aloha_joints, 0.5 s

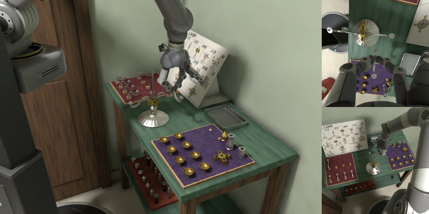R joints 66 45 26 108 -31 39 -7, 445 -344 176, 7 10 -99, 85 -53 0, 0, tips 0 -13 175, 30 123 159, 0 10 178, -30 125 156. Torso joints 919. Base. Camera -516 -772 712, 77 38 -51, 44 -90 -1
[1.159, 0.782, 0.455, 1.880, -0.536, 0.685, -0.129, 0.00, 0.000, -0.013, 0.175, 0.030, 0.123, 0.159, 0.000, 0.010, 0.178, -0.030, 0.125, 0.156, 0.919, 0.000, 0.000, 0.000]

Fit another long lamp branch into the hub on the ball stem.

[1.130, 0.717, 0.412, 2.063, -0.502, 0.452, 0.026, 0.00, 0.000, 0.004, 0.167, 0.030, 0.122, 0.159, 0.000, -0.019, 0.162, -0.030, 0.125, 0.156, 0.919, 0.000, 0.000, 0.000]
